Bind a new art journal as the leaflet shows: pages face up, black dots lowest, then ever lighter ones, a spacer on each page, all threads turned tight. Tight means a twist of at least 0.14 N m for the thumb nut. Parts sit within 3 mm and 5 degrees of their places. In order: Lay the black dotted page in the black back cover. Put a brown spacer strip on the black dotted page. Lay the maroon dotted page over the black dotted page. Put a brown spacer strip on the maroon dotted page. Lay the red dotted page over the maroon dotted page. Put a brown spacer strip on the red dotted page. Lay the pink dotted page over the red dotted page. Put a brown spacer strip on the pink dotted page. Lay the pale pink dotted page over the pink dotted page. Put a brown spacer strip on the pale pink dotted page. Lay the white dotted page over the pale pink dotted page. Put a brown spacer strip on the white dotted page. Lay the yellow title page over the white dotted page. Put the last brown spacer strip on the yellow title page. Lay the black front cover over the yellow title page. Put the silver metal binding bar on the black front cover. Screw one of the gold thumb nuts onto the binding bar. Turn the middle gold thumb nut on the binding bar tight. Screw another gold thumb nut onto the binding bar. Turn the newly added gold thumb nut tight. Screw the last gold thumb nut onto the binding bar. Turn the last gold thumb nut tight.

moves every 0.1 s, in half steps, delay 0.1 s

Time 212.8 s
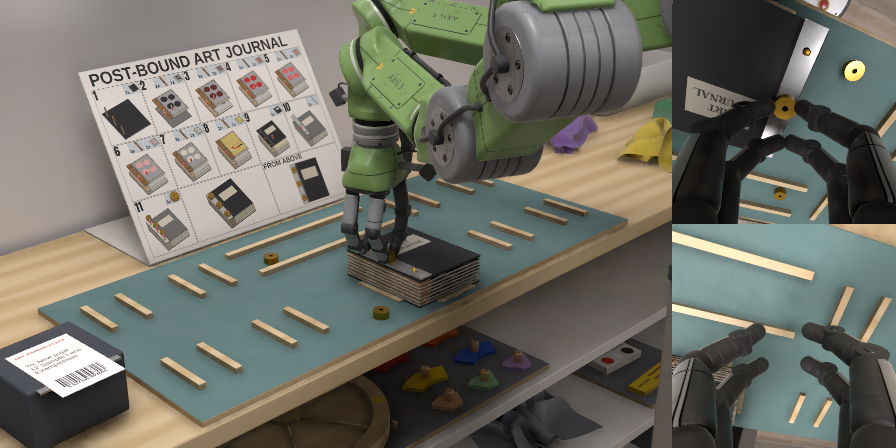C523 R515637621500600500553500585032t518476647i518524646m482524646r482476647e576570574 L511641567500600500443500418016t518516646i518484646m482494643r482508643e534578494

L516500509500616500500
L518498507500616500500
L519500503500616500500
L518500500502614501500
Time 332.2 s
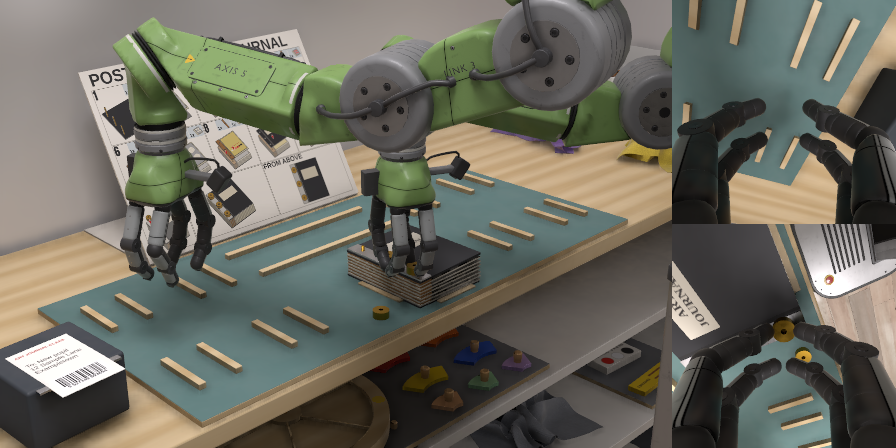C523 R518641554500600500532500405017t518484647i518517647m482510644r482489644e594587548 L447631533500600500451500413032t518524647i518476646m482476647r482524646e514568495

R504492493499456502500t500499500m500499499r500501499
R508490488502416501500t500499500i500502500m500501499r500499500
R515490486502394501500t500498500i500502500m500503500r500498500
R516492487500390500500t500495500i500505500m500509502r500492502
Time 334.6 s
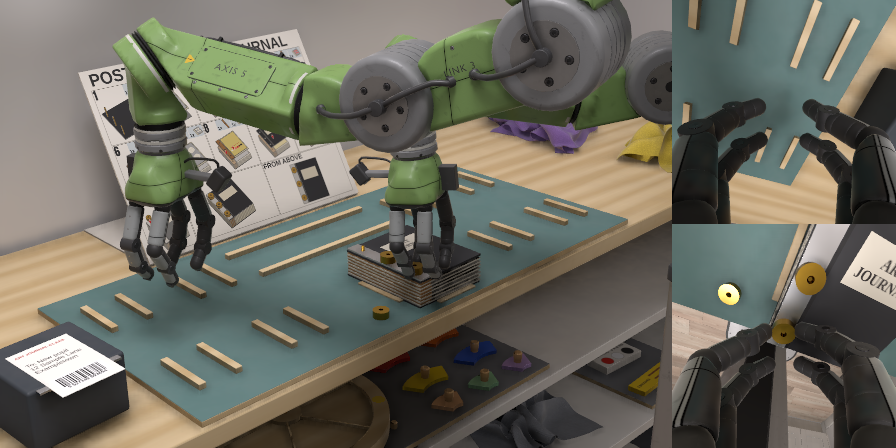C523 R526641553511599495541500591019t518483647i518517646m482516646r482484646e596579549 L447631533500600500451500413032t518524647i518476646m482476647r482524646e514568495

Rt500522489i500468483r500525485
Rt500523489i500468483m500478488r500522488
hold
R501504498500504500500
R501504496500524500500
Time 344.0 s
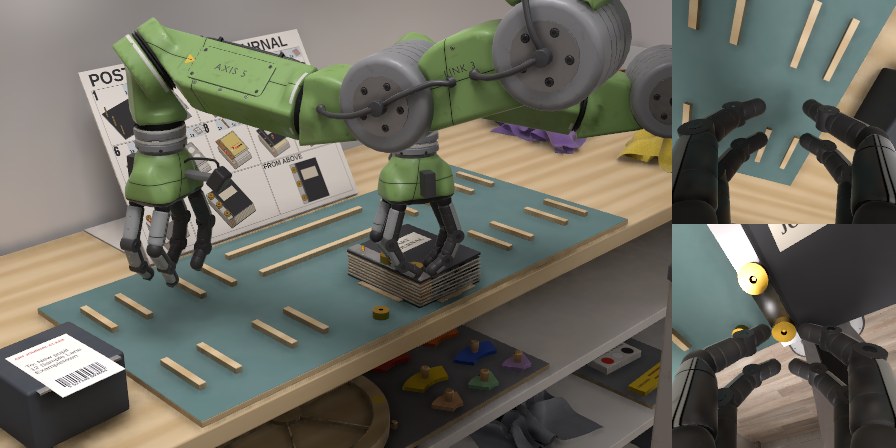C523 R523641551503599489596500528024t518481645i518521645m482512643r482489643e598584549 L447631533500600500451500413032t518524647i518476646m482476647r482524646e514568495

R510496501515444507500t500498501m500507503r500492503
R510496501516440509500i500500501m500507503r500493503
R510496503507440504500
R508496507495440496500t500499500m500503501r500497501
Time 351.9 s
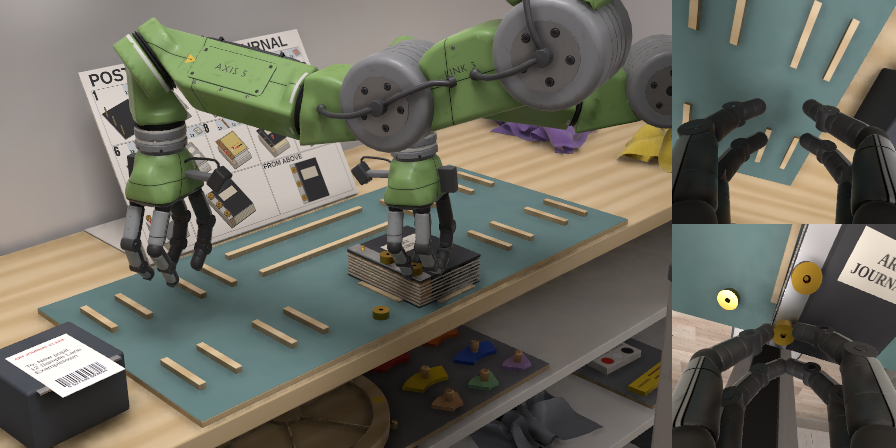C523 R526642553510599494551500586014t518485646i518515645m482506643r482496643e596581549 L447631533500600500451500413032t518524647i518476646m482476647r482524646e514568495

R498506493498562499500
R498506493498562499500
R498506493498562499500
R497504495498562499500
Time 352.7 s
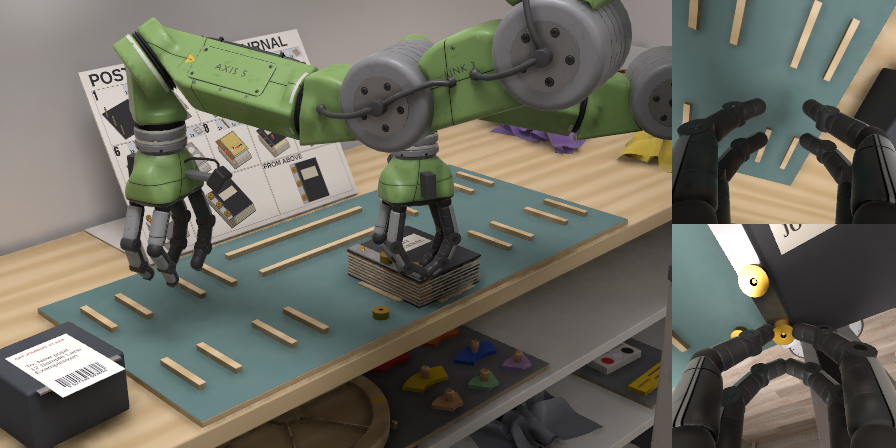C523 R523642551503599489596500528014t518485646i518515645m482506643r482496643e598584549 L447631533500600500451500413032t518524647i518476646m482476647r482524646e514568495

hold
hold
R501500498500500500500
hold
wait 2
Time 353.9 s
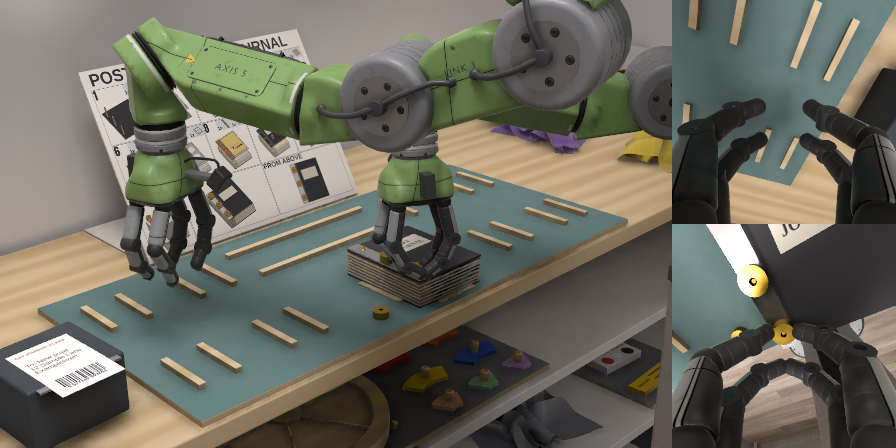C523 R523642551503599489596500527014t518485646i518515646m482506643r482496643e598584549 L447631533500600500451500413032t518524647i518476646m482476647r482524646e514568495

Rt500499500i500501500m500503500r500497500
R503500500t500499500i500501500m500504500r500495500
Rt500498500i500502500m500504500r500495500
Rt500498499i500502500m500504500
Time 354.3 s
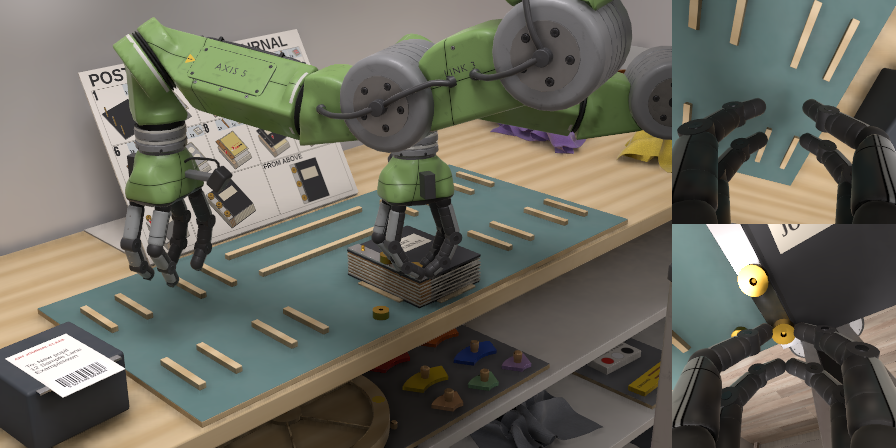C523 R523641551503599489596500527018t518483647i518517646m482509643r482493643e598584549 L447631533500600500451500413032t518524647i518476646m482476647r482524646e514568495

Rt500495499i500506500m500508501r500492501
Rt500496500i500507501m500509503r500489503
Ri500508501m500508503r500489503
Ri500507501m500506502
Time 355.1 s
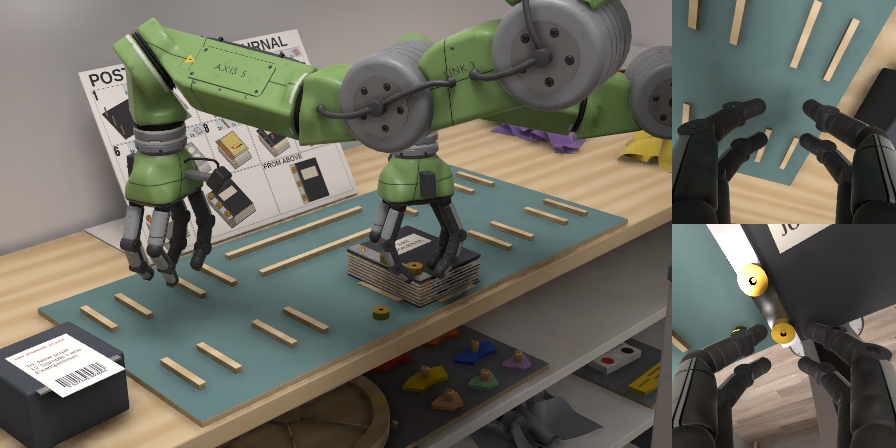C523 R523641551504599489596500527033t518478647i518526647m482521646r482479646e598584549 L447631533500600500451500413032t518524647i518476646m482476647r482524646e514568495

R508494499510452506500i500495499
R511496499516440509500i500494499
R511496502513440509500
R509496505502440501500
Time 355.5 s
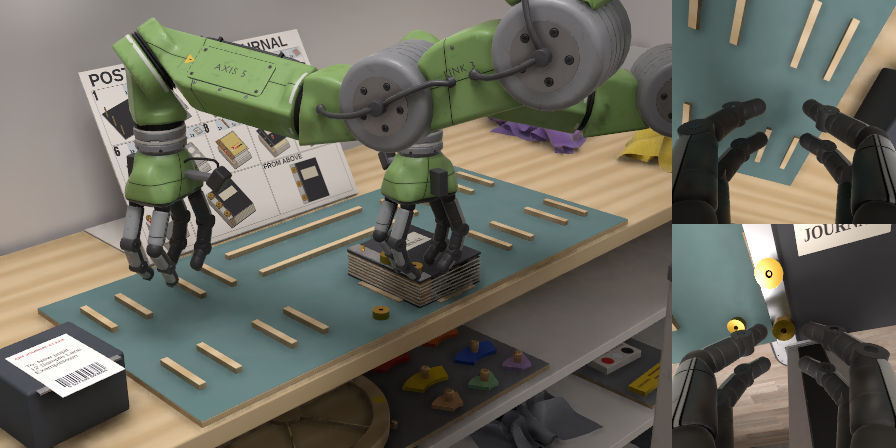C523 R524640552502600496585500553030t518478647i518524647m482522646r482478647e600583548 L447631533500600500451500413032t518524647i518476646m482476647r482524646e514568495

R506498508494440492500
R503498508490440487500
R503498508490444487500
R503502505494466492500
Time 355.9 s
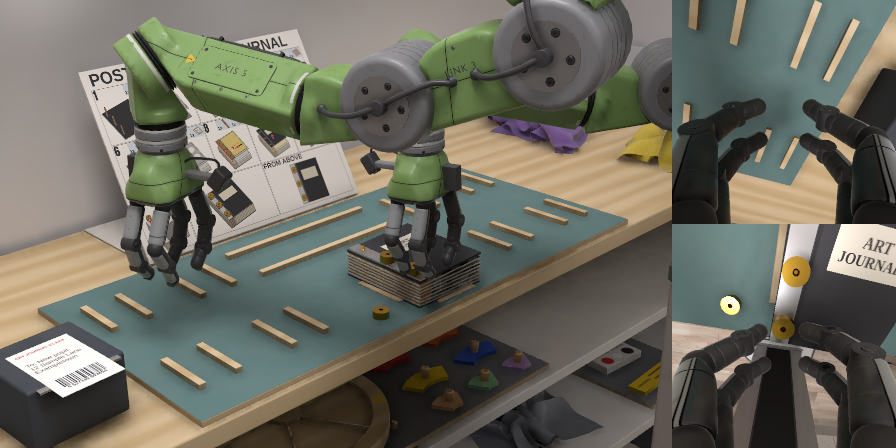C523 R526640553507600496555500584028t518478647i518521646m482522646r482479647e598581548 L447631533500600500451500413032t518524647i518476646m482476647r482524646e514568495

R503506503
R504506498
hold
hold
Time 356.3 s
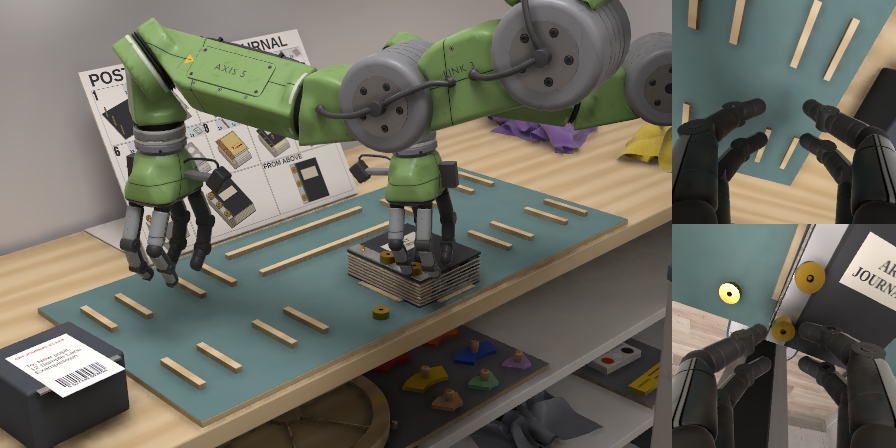C523 R526641554511599494541500591028t518478647i518521646m482522646r482479647e596580549 L447631533500600500451500413032t518524647i518476646m482476647r482524646e514568495

hold
R502502501t500503500i500497500m500498500r500504499
R502506501t500509500i500492500m500492500r500506499
R502506501t500511500i500490500m500490500r500506500
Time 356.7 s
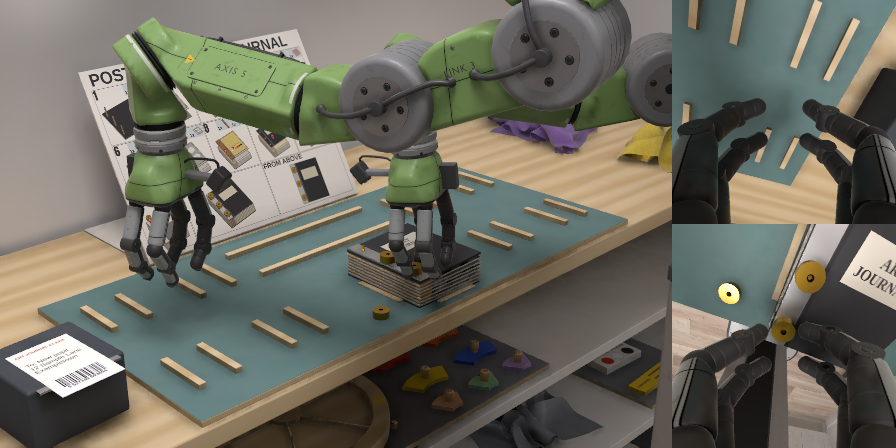C523 R526641554511599494542500591025t518479647i518520646m482521646r482480647e596580549 L447631533500600500451500413032t518524647i518476646m482476647r482524646e514568495

R503504500t500505500i500496500m500496500r500505500
R504506498t500499499i500501500m500495500r500504500
R503508500t500504499i500498500m500499500r500501500
R503508500t500513495i500485495m500487495r500513495
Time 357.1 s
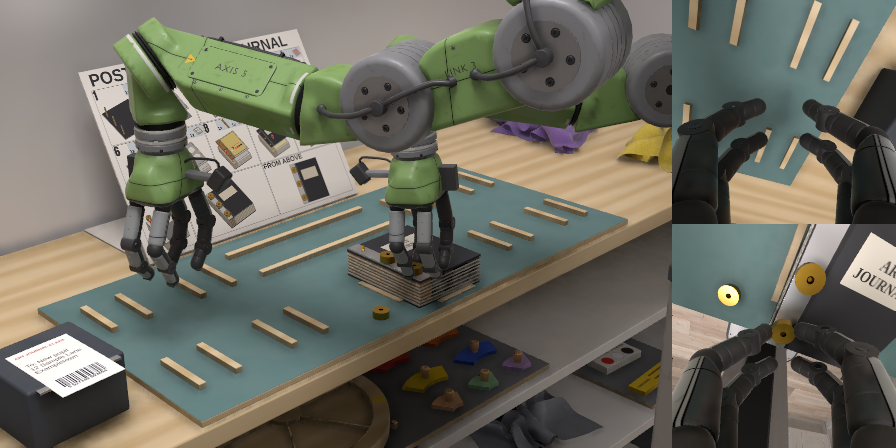C523 R526641554510599495542500591019t518483647i518517646m482513646r482486646e596580549 L447631533500600500451500413032t518524647i518476646m482476647r482524646e514568495

Rt500522490i500473488m500476487r500524487
Rt500528486i500465481m500469481r500531481
R504506498498502499500m500476485r500524485
R503506497498524499500
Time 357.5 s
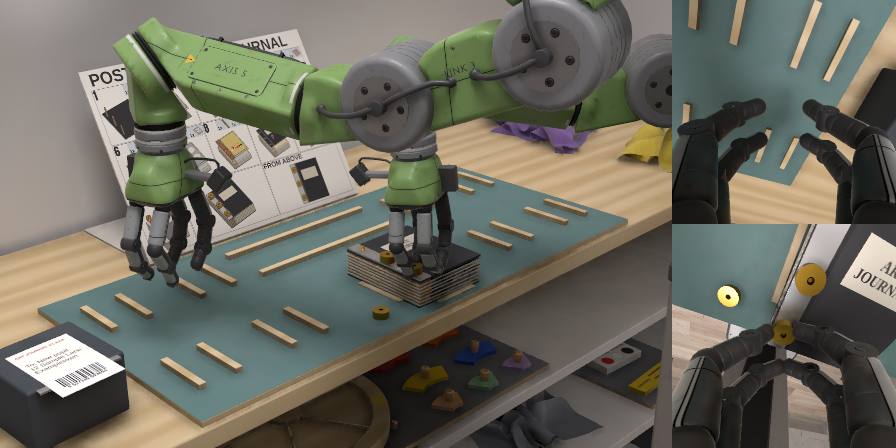C523 R526642554510599495542500591014t518485647i518515645m482504642r482494642e596580549 L447631533500600500451500413032t518524647i518476646m482476647r482524646e514568495

R502506494498546499500i500466482
R501506493498558499500
R500506494498562499500
R500506494498564499500
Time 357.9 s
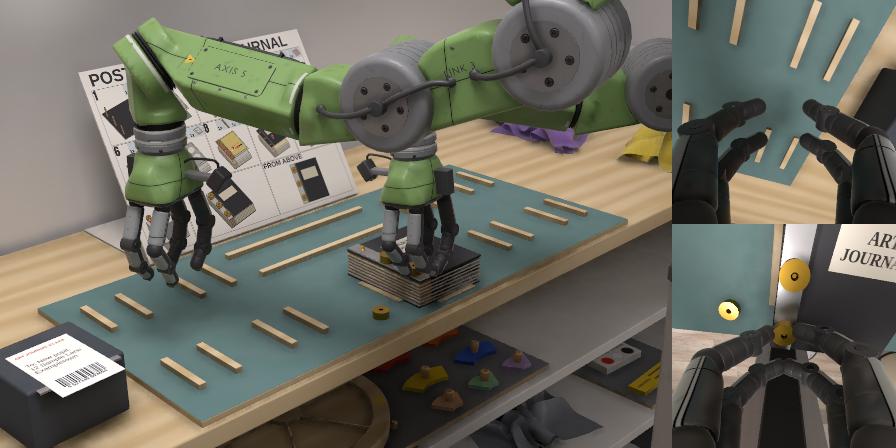C523 R525642553508599492568500574014t517485647i518515645m482504642r482494643e596582549 L447631533500600500451500413032t518524647i518476646m482476647r482524646e514568495

R498506493498562499500
R498504493498562499500
R498502493498558499500
R500502494498540499500
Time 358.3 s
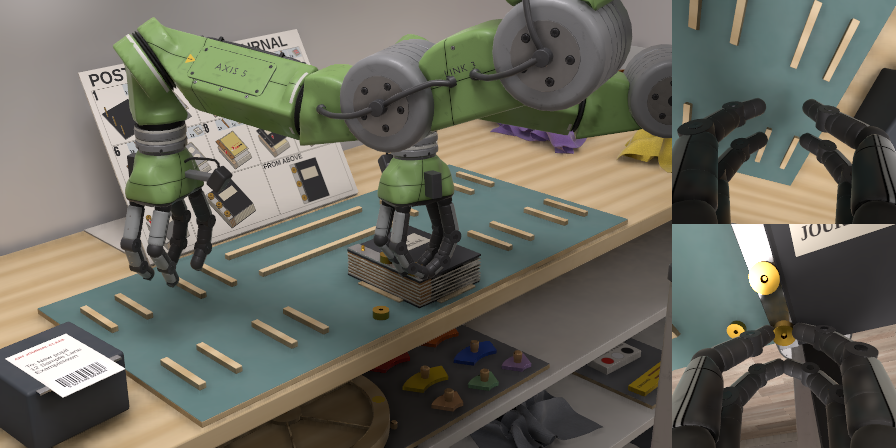C523 R524642552504599489592500538014t517485647i518515645m482504642r482494643e597584549 L447631533500600500451500413032t518524647i518476646m482476647r482524646e514568495

hold
hold
Rt502526486i499467483
R503498500500500500500
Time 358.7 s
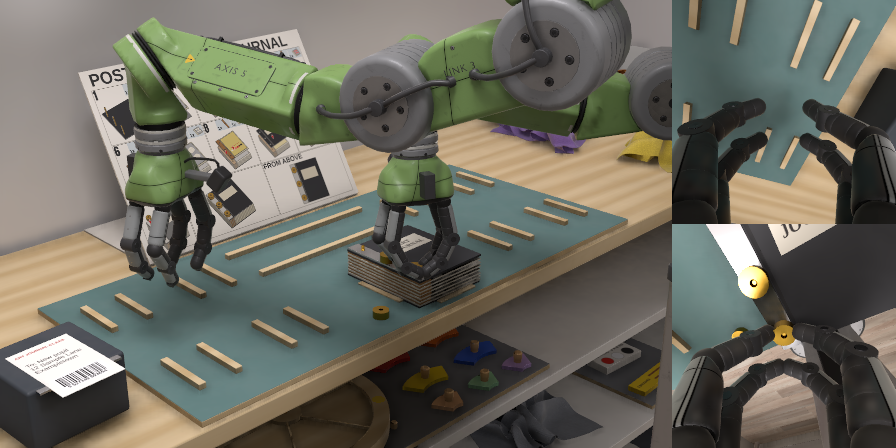C523 R523642552503599489596500527014t517485647i518515645m482504642r482494643e598584549 L447631533500600500451500413032t518524647i518476646m482476647r482524646e514568495

Ri499467483
Ri499467482
Ri498466482
Rt501523489i499471486m500480489r500520489
Rt500510496i499487496m500491496r500509496
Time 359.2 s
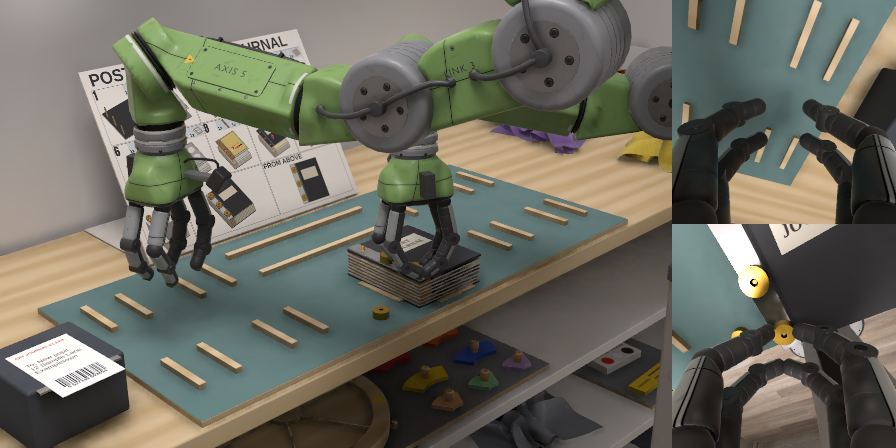C523 R523642552503599489596500528014t517485647i518515645m482504642r482494643e598584549 L447631533500600500451500413032t518524647i518476646m482476647r482524646e514568495

Rt500499500i500500501m500501500r500499500
R501500498t500499500i500501500m500502500r500498500
Rt500499500i500502500m500503500r500497500
Rt500499500i500502500m500503500
Rt500496499i500504500m500505500r500495500
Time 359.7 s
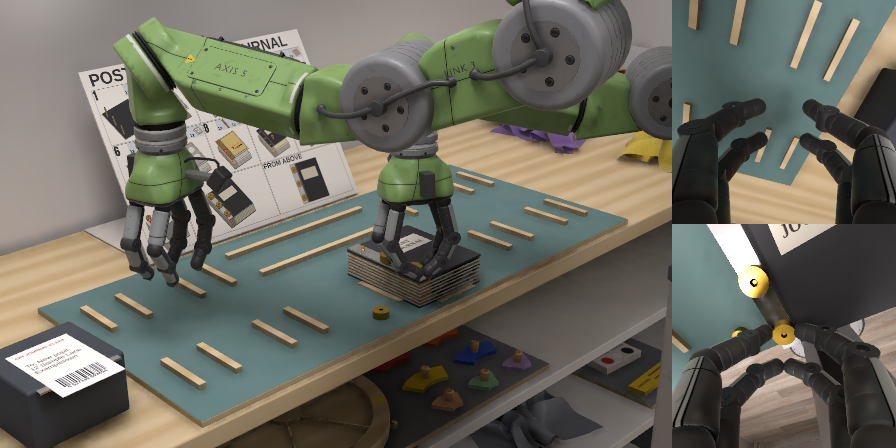C523 R523641552503599489596500527019t517483647i518517646m482507643r482491643e598584549 L447631533500600500451500413032t518524647i518476646m482476647r482524646e514568495

R503500500t501495499i500507500m500510502r500491502
Ri500508501m500511503r500490503
Ri500508501r500492503
Ri500507502m500505502r500495502
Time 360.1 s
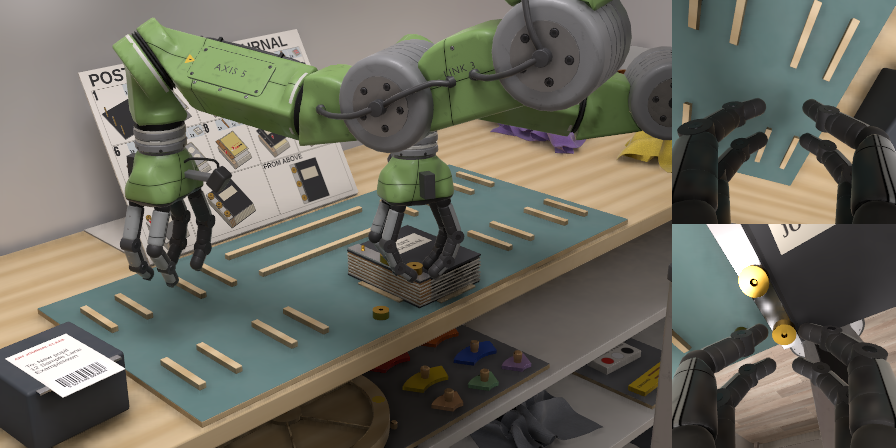C523 R523641552503599489596500527028t518478646i518522645m482517645r482483645e598584549 L447631533500600500451500413032t518524647i518476646m482476647r482524646e514568495

R503496500i500507502m500503501
R504492498
R507492498504482501500t500501500r500499500
R508494499510458503500i500497500
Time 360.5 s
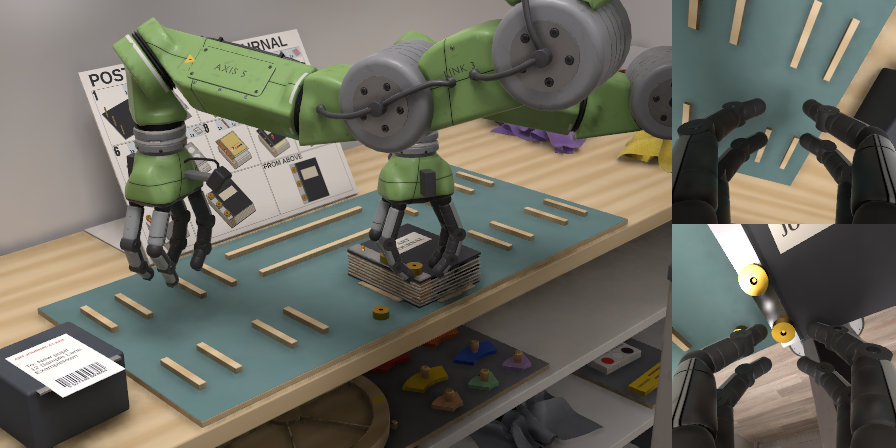C523 R523641551503599489596500528035t518478646i518528647m482521646r482480647e598584549 L447631533500600500451500413032t518524647i518476646m482476647r482524646e514568495

R511496499515442507500i500494499
R511496502513440509500i500493499
R512496505505440504500
R506496508495440496500
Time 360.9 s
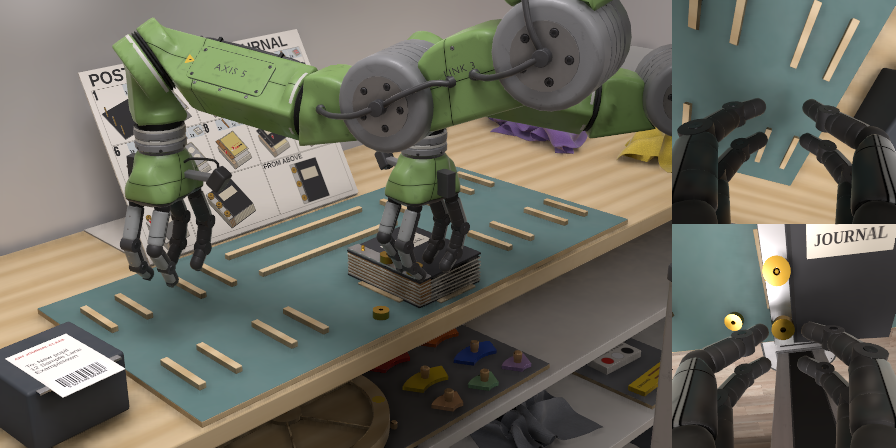C523 R525640552501600499577500563029t518479646i518523647m482521646r482479647e601583548 L447631533500600500451500413032t518524647i518476646m482476647r482524646e514568495

R505498510491440489500
R503498508490440487500
R503502505493458489500
R502506501
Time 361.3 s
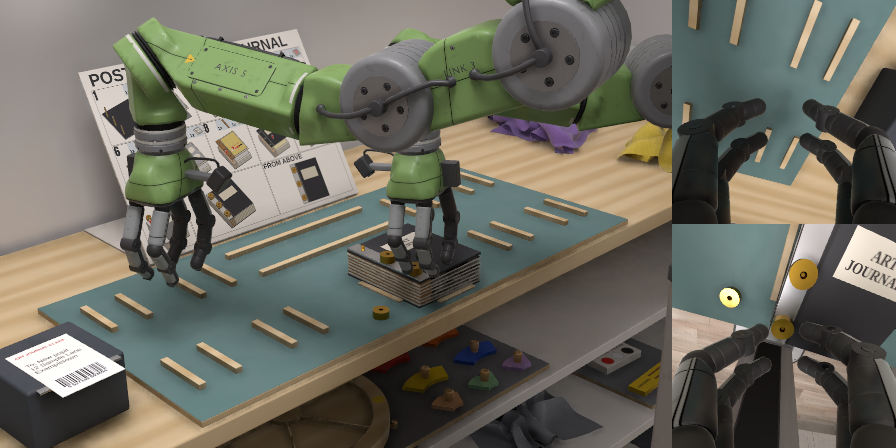C523 R526640554510599495544500590028t518479646i518522646m482521646r482479647e597581548 L447631533500600500451500413032t518524647i518476646m482476647r482524646e514568495

R503506500
R504502498500500500500
hold
hold
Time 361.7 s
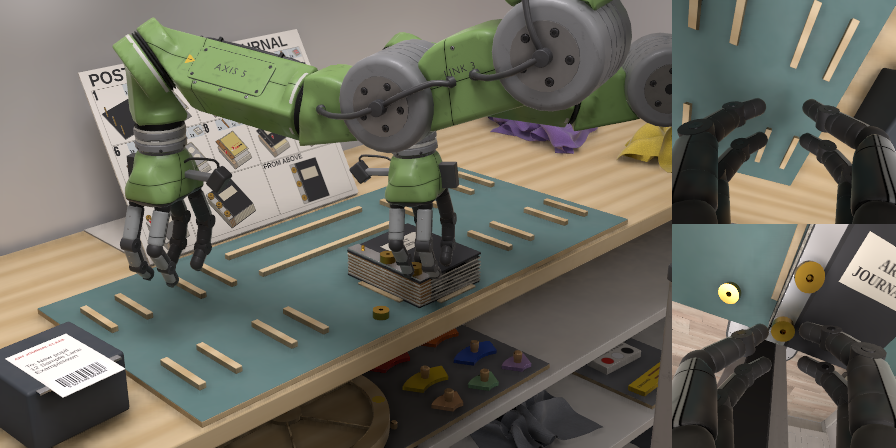C523 R526641554511599495541500591028t518479646i518522646m482521646r482479647e596580549 L447631533500600500451500413032t518524647i518476646m482476647r482524646e514568495

R502504501i500499500m500499500r500502500
R503506500t500506500i500493500m500493500r500507500
R503506500i500494500m500495500r500505500
R501506498t500506498i500490497m500490497r500509497
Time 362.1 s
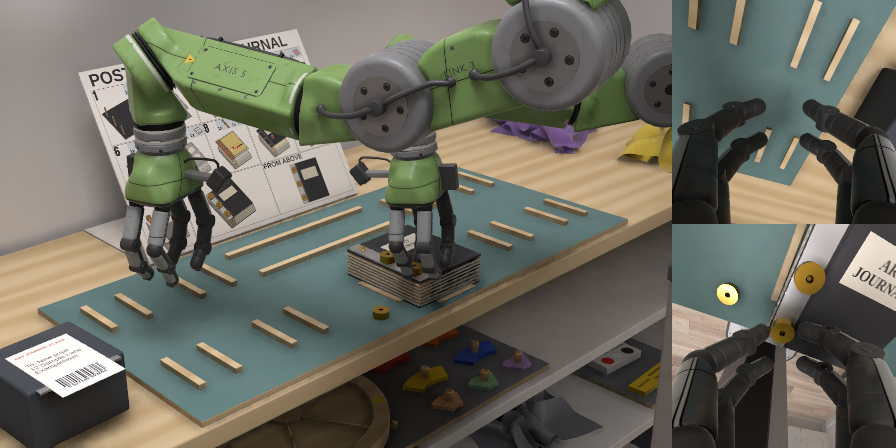C523 R526641554511599495541500591022t518482646i518519646m482518647r482482647e596580549 L447631533500600500451500413032t518524647i518476646m482476647r482524646e514568495

R503506500t500513494i500480491m500480491r500520491
R503506500t500521490i500469484m500471484r500530484
R503506500t500522489i500469484m500475485r500526485
Rt500523489i500469484
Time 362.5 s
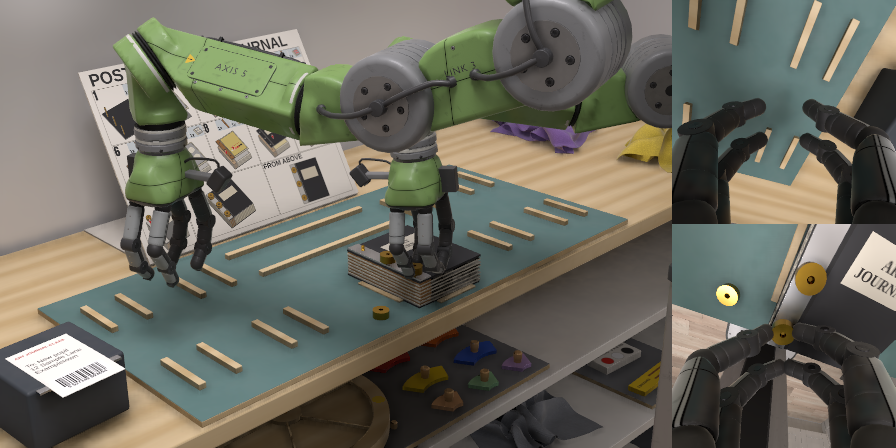C523 R526642554511599495542500591015t518484645i518514644m482505641r482495642e596581549 L447631533500600500451500413032t518524647i518476646m482476647r482524646e514568495

Rm500479488r500521488
R503504500500504500500
R501504496500524500500
R500504494498546499500
R498504493498558499500
R498504493498562499500
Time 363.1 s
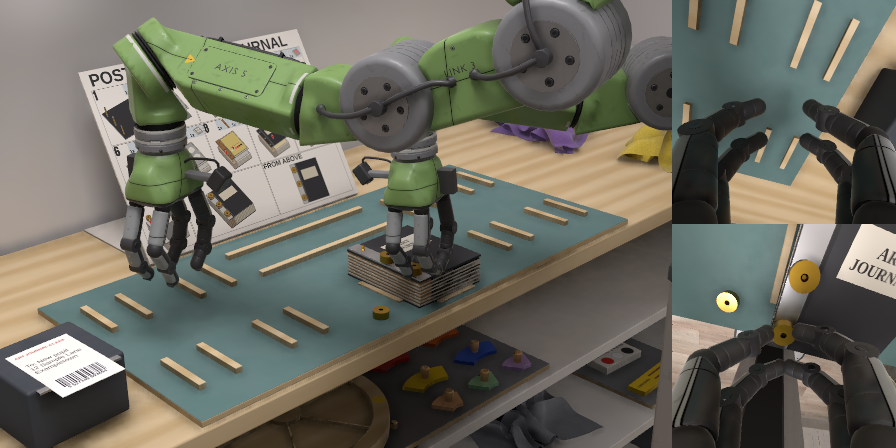C523 R525642553510599494555500583014t517485645i518515644m482505642r482495642e596581549 L447631533500600500451500413032t518524647i518476646m482476647r482524646e514568495

R498504493500562500500
R498504493498564499500
R499502492498564499500
R501500490498558499500
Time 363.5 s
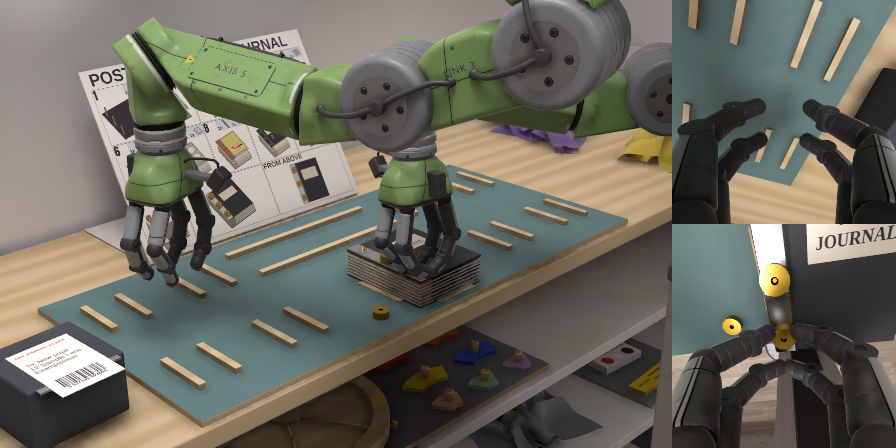C523 R524642553506599490585500552012t518486645i518513644m482505642r482495642e597583549 L447631533500600500451500413032t518524647i518476646m482476647r482524646e514568495

R502500489498538499500
hold
hold
hold
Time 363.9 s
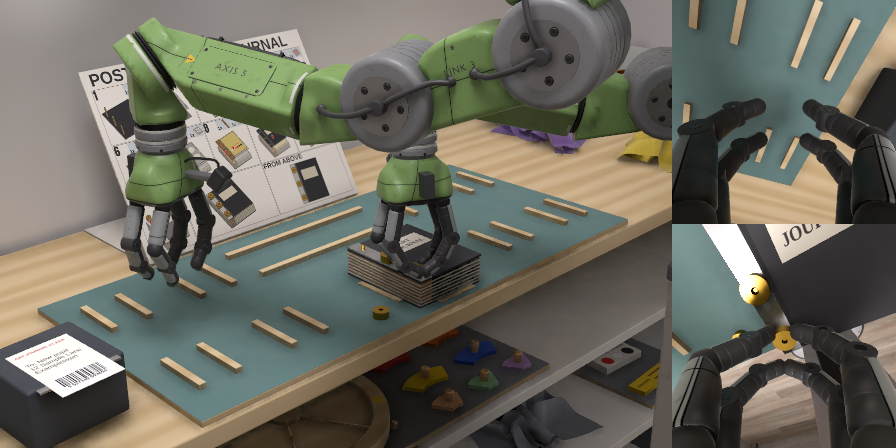C523 R523642553503599489596500528012t516486645i518513644m482505642r482495642e598584549 L447631533500600500451500413032t518524647i518476646m482476647r482524646e514568495

R501498498500500500500t502521489i499471485
hold
Ri499471485
Ri499471485
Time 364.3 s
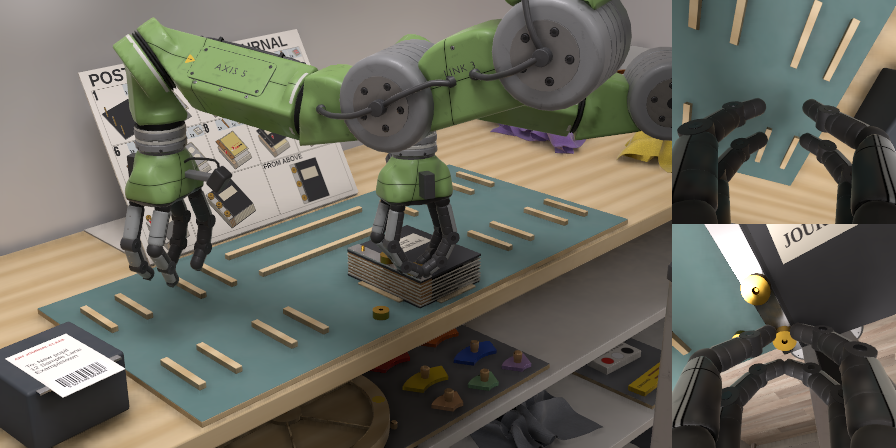C523 R523642553503599489596500529012t517486645i518513644m482505642r482495642e597584549 L447631533500600500451500413032t518524647i518476646m482476647r482524646e514568495

R503498500500500500500i498471485
Ri498471485
hold
R501500498m500480488r500520488
hold
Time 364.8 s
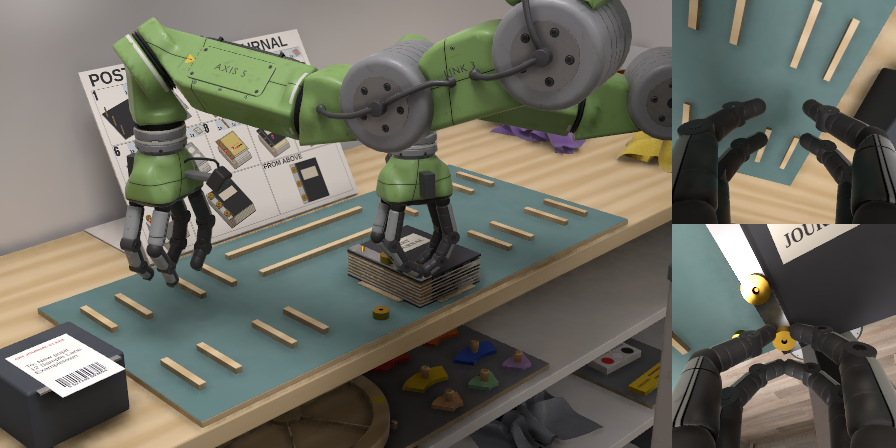C523 R523642553503599489595500530011t517486645i518513645m482505642r482495642e597584549 L447631533500600500451500413032t518524647i518476646m482476647r482524646e514568495

R503498500500500500500m500481488r500519488
hold
Rm500482488r500518488
Rm500483488r500517488
Rt501513494i500482492m500491493r500509493
Rt500502499i500497499m500503500r500497500
